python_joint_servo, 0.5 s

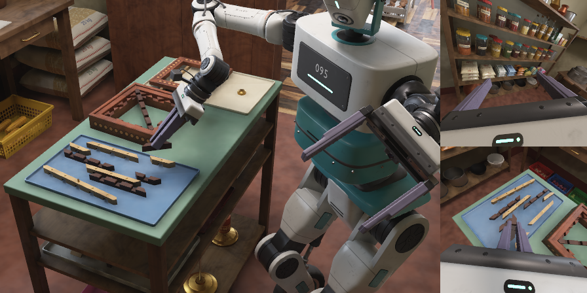R joints 86 65 -99 136 -140 81 90, 467 -270 114, 62 -13 -77, -21 -98 -1, 13. L joints 15 64 46 138 66 -93 -124, 425 424 440, 95 8 -29, 20 -88 44, 128. Torso joints 306. Base. Camera 885 931 967, -38 -73 -57, -89 45 1
right.servo_j([1.497, 1.135, -1.723, 2.382, -2.444, 1.405, 1.579])
right.gripper.move(0.013)
left.servo_j([0.262, 1.114, 0.806, 2.414, 1.160, -1.620, -2.170])
left.gripper.move(0.128)
torso.move(0.306)
base.move(0.000, 0.000, 0.000)

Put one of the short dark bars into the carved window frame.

right.servo_j([1.486, 1.265, -1.728, 2.427, -2.385, 1.732, 2.001])
right.gripper.move(0.000)
left.servo_j([0.260, 1.110, 0.807, 2.416, 1.158, -1.621, -2.171])
torso.move(0.307)
